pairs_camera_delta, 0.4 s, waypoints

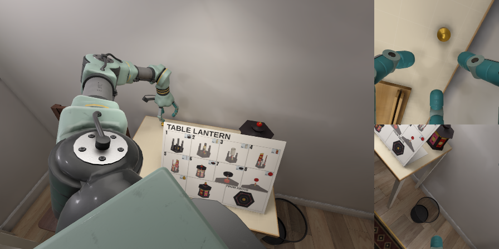R 442 252 170, -21 -25 95, 97 -20 16, 142, tips 0 -82 147, 71 41 147, -71 41 147. L -110 -50 901, 0 67 74, -61 -59 54, 56, tips 0 36 146, 32 -18 146, -31 -18 146. Base. Head 52 47. Camera 715, 0 -68 -73

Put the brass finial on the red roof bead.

R: position x=+0 y=+0 z=+0 rotation rx=+0.1 ry=+0.0 rz=+0.0 | L: position x=-28 y=+17 z=+33 rotation rx=-0.4 ry=+0.2 rz=+0.1 grip=-1 thumb thumb_x=+0 thumb_y=+0 thumb_z=+0 index index_x=+0 index_y=+0 index_z=+0 middle middle_x=-1 middle_y=+0 middle_z=+0 | base forward=+0 left=+0 turn_left=+0.0
